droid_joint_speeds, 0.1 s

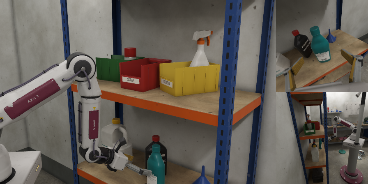R joints -15 54 130 -12 -64 1, 577 208 181, 76 41 -50, 45 -89 -3, 140. Camera 469 -910 814, 8 96 -25, 100 -9 -1

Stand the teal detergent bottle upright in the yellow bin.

[-0.01, 0.04, -0.03, 0.00, -0.05, -0.05, 0.03]
